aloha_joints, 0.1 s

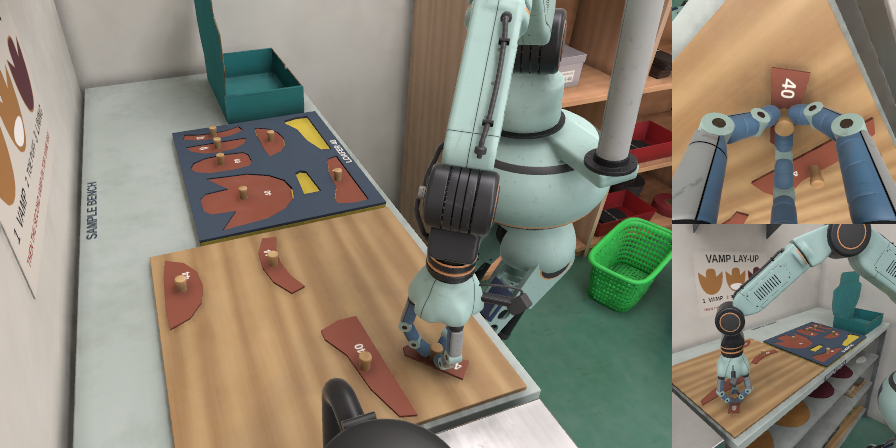R joints -50 47 81 -8 48 29, 361 459 32, 0 0 -100, 90 44 0, 10, tips 0 -12 145, 11 6 145, -12 7 145. Torso joints 288. Base. Camera 639 910 621, -23 -78 -59, -96 29 -1
[-0.881, 0.819, 1.411, -0.135, 0.838, 0.511, 0.07, 0.000, -0.012, 0.145, 0.011, 0.006, 0.145, -0.012, 0.007, 0.145, 0.288, 0.000, 0.000, 0.000]

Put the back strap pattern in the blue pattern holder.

[-0.883, 0.796, 1.411, -0.133, 0.860, 0.509, 0.00, 0.000, -0.003, 0.141, -0.001, -0.001, 0.138, 0.000, 0.000, 0.139, 0.288, 0.000, 0.000, 0.000]
